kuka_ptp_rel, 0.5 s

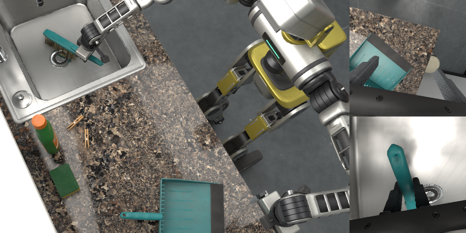R joints 80 34 -119 37 -78 58 -115, 584 -431 798, 10 -17 -98, 87 50 0, 22. L joints 123 70 -100 87 -80 111 -162, 415 430 1136, 0 0 -100, 0 100 0, 110. Torso joints 423. Camera 820 358 2260, -27 -26 -93, -87 49 12

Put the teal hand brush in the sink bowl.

R: PTP_REL {A1 -0.29, A2 -0.36, A3 -0.04, A4 -0.69, A5 0.08, A6 0.09, A7 -0.27}
R: GRIP(44.8)
L: PTP_REL {A1 -0.02, A2 -0.10, A3 0.00, A4 -0.06, A5 0.01, A6 0.00, A7 0.03}
